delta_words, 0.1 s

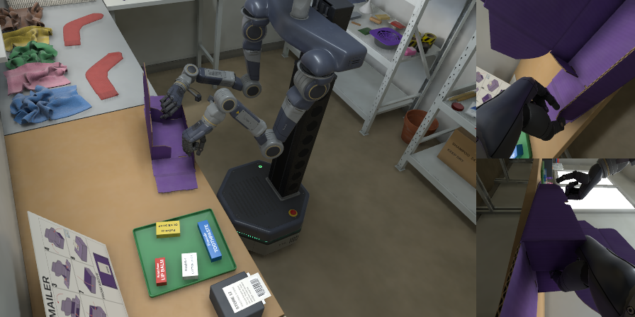R -221 1045 1230, -72 51 -47, 32 -36 -87, 0, tips 16 47 121, 23 60 122, 6 44 75, -10 40 66, -21 39 60. L -65 1011 988, 6 97 -22, 97 -1 25, 7, tips 16 -30 123, 16 -62 124, 6 -44 74, -10 -40 65, -22 -39 59. Base. Camera 1087, 7 72 69, 100 -10 0

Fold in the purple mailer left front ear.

R right 1 down 6 near 1 tipleft 1t504518491i498482491m500499499r500500500l499500499 L right 1 down 16 tipaway 0 open 5t500503501i499496501m500500500r500500501l500500501 B500500500
